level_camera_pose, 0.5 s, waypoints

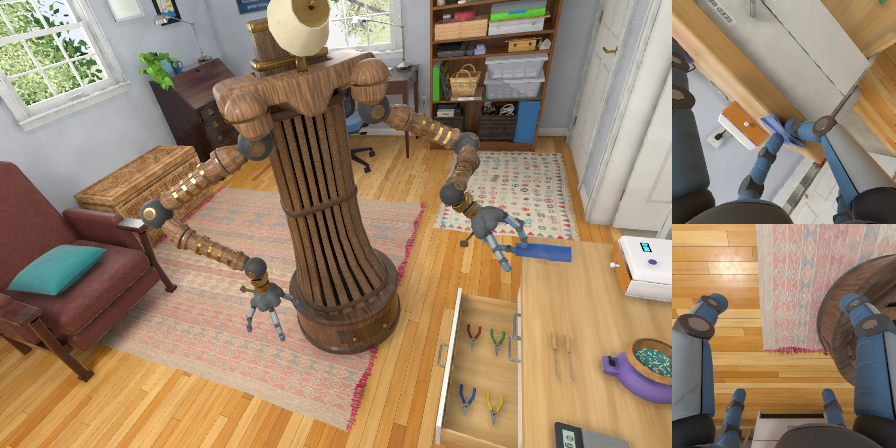R -431 1116 946, 0 100 0, 92 0 39, 195, tips 0 -110 179, 109 0 179, 0 109 179, -109 0 179. L 489 842 907, 68 56 -48, -53 82 21, 11, tips 0 16 179, 146 0 158, 0 -15 179, -146 0 157. Camera 1632, -9 58 81, 99 16 0
R392779486500600500592500539195t500500500i500500500m500500500r500500500 L622711477568556452447582521011t500500500i500500500m500500500r500500500

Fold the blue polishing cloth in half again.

R392779487500600500592500539195 L621710477568556453447582521000t500491500m500510501r499500500
